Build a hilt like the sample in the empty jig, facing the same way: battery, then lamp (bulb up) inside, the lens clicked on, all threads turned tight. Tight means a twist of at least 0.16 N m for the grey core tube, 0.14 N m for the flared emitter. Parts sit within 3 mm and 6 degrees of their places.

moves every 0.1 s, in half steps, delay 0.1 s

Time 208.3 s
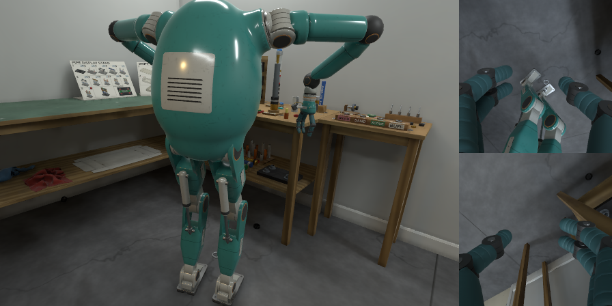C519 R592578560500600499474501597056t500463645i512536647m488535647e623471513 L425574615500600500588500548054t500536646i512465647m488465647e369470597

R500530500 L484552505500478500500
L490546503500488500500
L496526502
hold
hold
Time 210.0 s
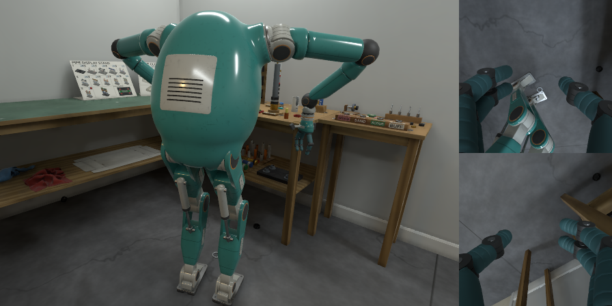C519 R592598559499600498475501597056t500463645i512536647m488535647e625488516 L421598615499600498578502562054t500536646i512465647m488465647e369489600

R500546500e506548505 L499546502e496546505
R502540501e506542502 L500540503e496542505
R500536503e506540502 L502536501e496538505
R499540502e506542502 L502540501e496542505
R499542502e503544502 L502542501e498544506
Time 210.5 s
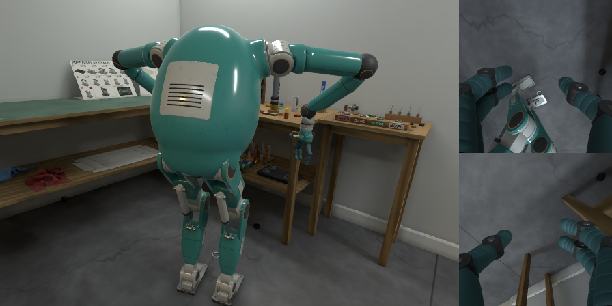C519 R592610559499600498475502597056t500463645i512536647m488535647e627500517 L421610615499600498578502563054t500536646i512465647m488465647e368502602

R502542501e504544501 L499542502e498542503
R502542501501500498500e503542500 L500540503e498540503
R500540500e502540501 L500540500501500498500e499538502
R502530501e502530501 L502530501e499530502
R502530501e502530501 L500530500e499532502
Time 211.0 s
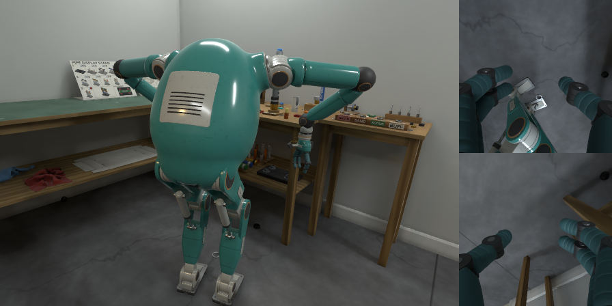C519 R592621559500600498475501597056t500463645i512536647m488535647e628512518 L421621615500600498578501563054t500536646i512465647m488465647e367513603

R500534500e502534501 L500536500e498536503
R500542500e502542501 L500544500e499542504
R500546503e502544501 L500544503e499544504
R500544503e502542501 L500542503e497544500
R500536500e502534501 L500536500e499536502
